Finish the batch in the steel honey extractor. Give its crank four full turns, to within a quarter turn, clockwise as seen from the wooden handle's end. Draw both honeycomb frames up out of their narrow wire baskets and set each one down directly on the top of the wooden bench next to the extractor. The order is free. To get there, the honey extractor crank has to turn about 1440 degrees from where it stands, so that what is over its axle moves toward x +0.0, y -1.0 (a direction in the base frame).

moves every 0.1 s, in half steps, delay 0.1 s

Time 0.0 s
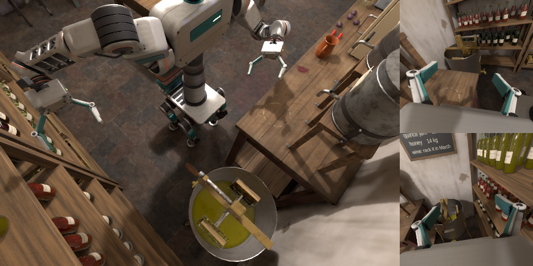C566 R401638308558529423422493438144e441588359 L576699415467534412419538545144e594731537

hold
R500506500e504512491 L500506500e514492512
R501520498e508534479 L500522500e533486528
R504540497502500501500e510556471 L500544500502500501500e547488539
R504558496e507564472 L501560498e550494543
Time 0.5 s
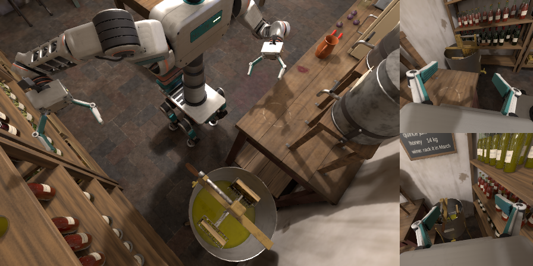C566 R401640308557529423422493438144e442590358 L576701415467534412419538545144e596730539

R504566497e504562479 L501568498e545502540
R501562498e499556488 L500562500e540508531
R497550501e497548496 L499550502e538512522
R496532503498500499500e496536504 Le541506512
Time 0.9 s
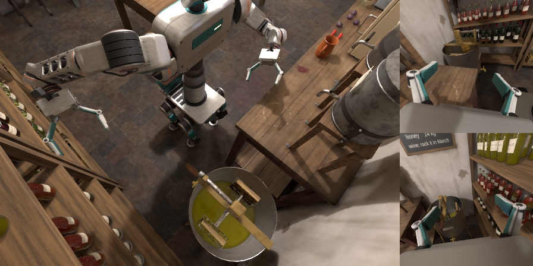C566 R401650307557530424422493438144e442600354 L576712415467534412419538545144e604730545

R496514503 L500510500498500499500
hold
hold
L499502502
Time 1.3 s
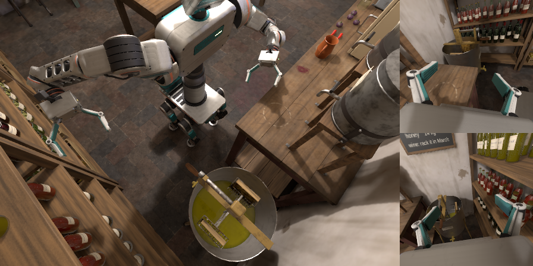C566 R401653308558529423422493438144e442604355 L576714415467534412419538545144e609731546

hold
hold
R499506515504498504460 L517498502502498501500
R496512534512498508460 L537496503504492504500
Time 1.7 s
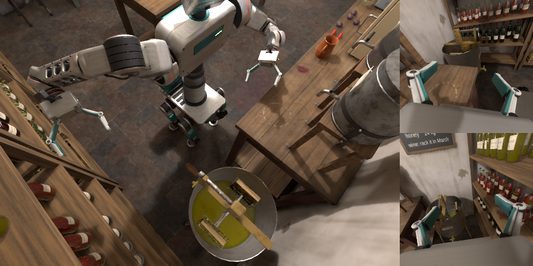C566 R401653308557529423422493438144e442604355 L576714415467534412419538545144e609731547

R492520561519496516460 L570492508510486507500
R490526582527494522460 L595488516513478509500
R488530599531492527460 L609478532517472511500
R487532610537490530471 L612470549520468514500
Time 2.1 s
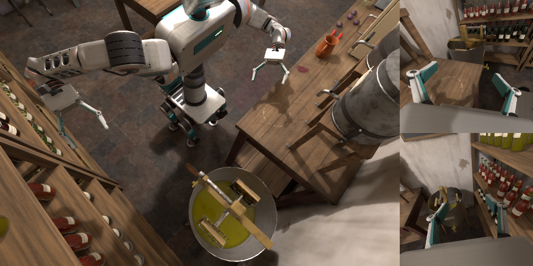C566 R399656318556542429424492436101e442603357 L587712416473537411414533540144e610727549

R487532614539490529500 L608460566521464515500
R488530617539488529500 L600456577521464515500
R491526616540488527500 L587454584524462514500
R492522614541488525500e526494511 L578454589524462514500
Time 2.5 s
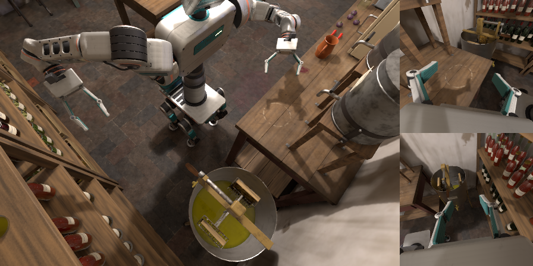C566 R397661336551564443428494431075e445601359 L605706427487546412405521525144e613716558

R493516615544488524500 L568456592524462514500
R494510614544488524500 L559460592523464516500
R497504613545486522500 L548464591523464516500
R501500610546486521500 L542468590523464516500
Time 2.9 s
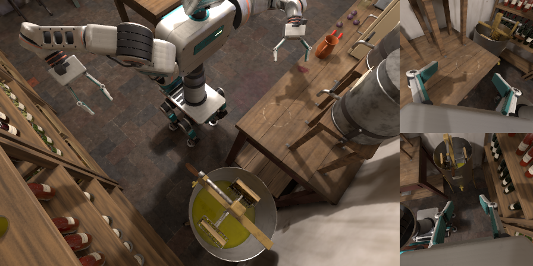C566 R396664355543582463433502426075e449600361 L616699442500557418401510506144e611702570

R504494607546486519500e531518478 L535474587522464513500
R507488606547488517500e532524471 L532478579521466513500
R511482602546488514500 L526486564517474511500
R515476599548488511500 L520492546513480509500
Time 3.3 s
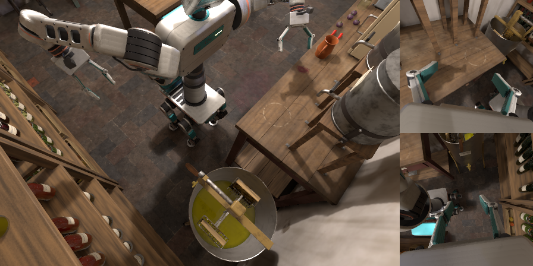C566 R397663373535593488437514423075e454602358 L622694456511567426401502487144e609697574

R519468595549488509500 L512496526
R522462589551488505500 L505498512
R526454582550488503500e539516493
R531448576549490500500e539514497
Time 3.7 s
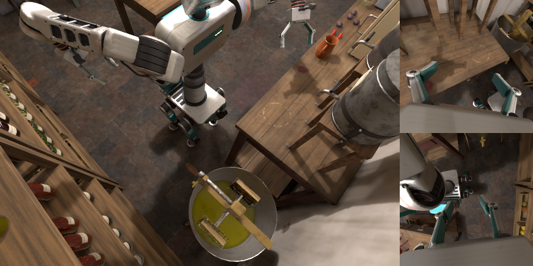C566 R400658389531594516441532426075e460606355 L624693461513570430402500481144e608696575

R538442571550492498500e540514500
R545438565549494496500e540518496
R551432555549496491500e539520493
R558426545548498488500e538524490 L500500500
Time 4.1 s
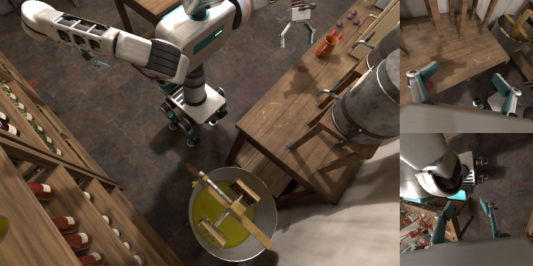C566 R407648401530586542445552435075e467608355 L624693461513570430402500481144e608695575

R566422533547502486500e534528486
R577418521547504483500e533544470
R587416501546508480500e514582428
R596416483543512477500e486628385
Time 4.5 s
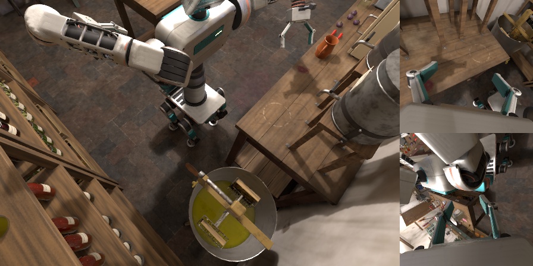C566 R418635406536569563449571451075e473613353 L624693461513570430402500481144e608695575

R605424461539516472500e452670359
R612434442533520470500e422690362
R616456426522522469500e397702381
R615480414513524471500e375704406
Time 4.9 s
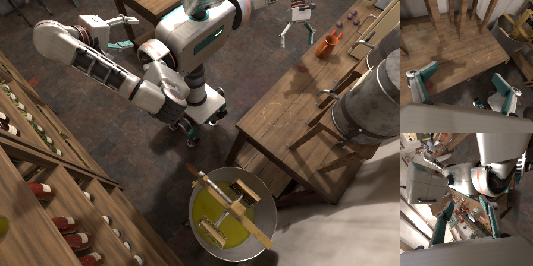C566 R435623400550548572458586472075e469636333 L624693461513570430402500481144e608696575

R609512407502526474500e354698433
R600540403493528479500e347686461
R591564405487528482500e347668488
R581580406482526487500e364650508
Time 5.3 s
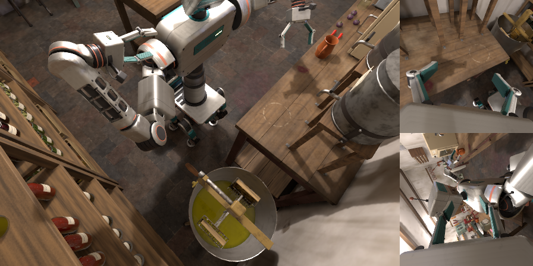C566 R453625385565538565467592479075e448669320 L624693461513570430402500481144e608696575

R571594413478524491500
R563604415475522496500
R555610418475520501500
R548614419474520503500
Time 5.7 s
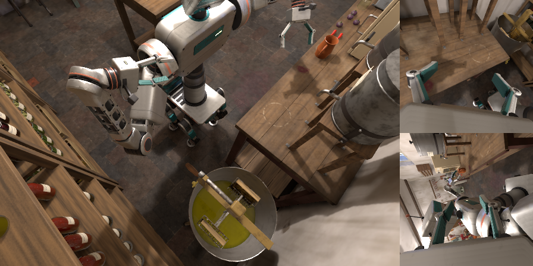C566 R465640370575541552469591473075e430693322 L624693461513570430402500481144e608696575

R542618420473518504500
R537620422473518509500e421584554
R531622424473516509500e428576558
R527622424472514511500e431570562
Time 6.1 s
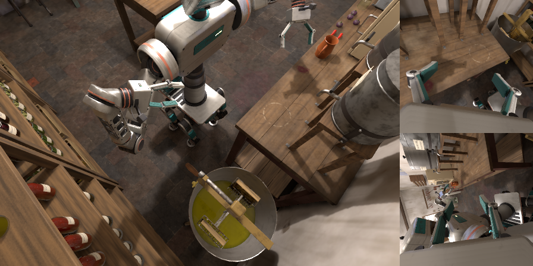C566 R472659357579549538464586464075e416709330 L624693461513570430402500481144e608695575

R522624426472514511500e431564566
R517624426472514511500e421556572
R513626426472512511500e426552577
R508628426472512511500e437550576
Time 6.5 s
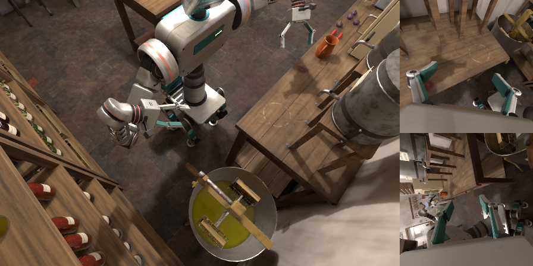C566 R476679344578557524457578454075e405721341 L624693461513570430402500481144e608695575

R505628428472512511500
R500628428472512511500
R497628429472512511500
R493628429472510511500
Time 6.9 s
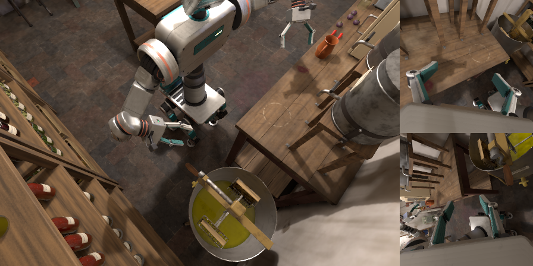C566 R477700332576564510450568446075e396730354 L624693461513570430402500481144e608696575

R489628432472510511500e481548578
R487628433472510511500e488550577
R488624436472512511500e495548576
R488616440475510510500e498542571
